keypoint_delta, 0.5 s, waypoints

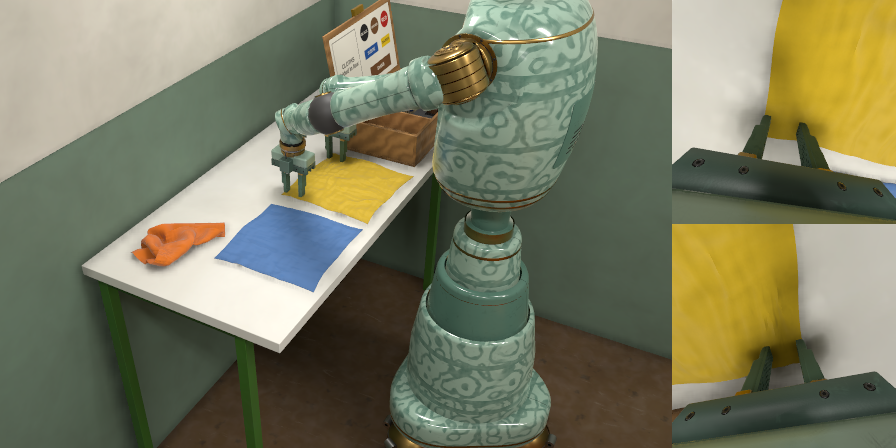R -3 1062 1880, 0 100 0, -86 0 51, 34. L -117 1062 1692, -1 100 0, 87 1 -49, 37. Base. Camera 1075, 0 57 82, 100 0 0

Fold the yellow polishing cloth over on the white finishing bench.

R501504499504499499496499504 L500503500495501502503501498 B500500500
